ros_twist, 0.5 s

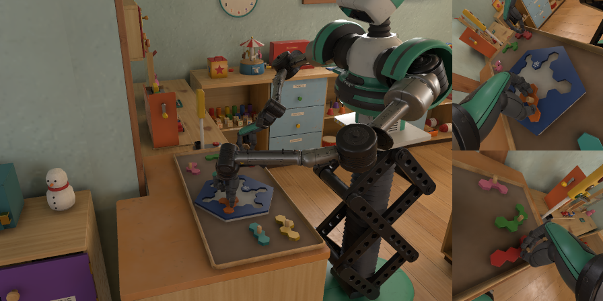R 363 -264 814, 1 0 -100, 72 -69 0, 5, tips 16 36 124, 24 53 125, 6 58 126, -10 40 61, -22 40 56. L 524 56 821, 1 1 -100, 23 97 1, 27, tips 15 -25 125, 24 -67 126, 7 -68 126, -10 -40 66, -21 -39 59. Base. Camera 819 1051 1485, -24 -87 -43, -96 28 -2

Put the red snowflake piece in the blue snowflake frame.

right_twist: {linear: {x: -0.002, y: 0.000, z: 0.077}, angular: {x: 0.00, y: 0.00, z: 0.00}}
right_gripper: {position: 0.000}
right_thumb: {thumb_x: 0.000, thumb_y: 0.000, thumb_z: 0.000}
right_index: {index_x: 0.000, index_y: 0.000, index_z: 0.000}
right_middle: {middle_x: 0.000, middle_y: 0.000, middle_z: 0.000}
right_ring: {ring_x: 0.000, ring_y: 0.000, ring_z: 0.000}
right_little: {little_x: 0.000, little_y: 0.000, little_z: 0.000}
left_twist: {linear: {x: -0.001, y: 0.000, z: 0.053}, angular: {x: 0.00, y: 0.00, z: 0.00}}
left_gripper: {position: 0.028}
left_thumb: {thumb_x: 0.000, thumb_y: 0.000, thumb_z: 0.000}
left_index: {index_x: 0.000, index_y: 0.000, index_z: 0.000}
left_middle: {middle_x: 0.000, middle_y: 0.000, middle_z: 0.000}
left_ring: {ring_x: 0.000, ring_y: 0.000, ring_z: 0.000}
left_little: {little_x: 0.000, little_y: 0.000, little_z: 0.000}
cmd_vel: {linear: {x: 0.000, y: 0.000}, angular: {z: 0.000}}
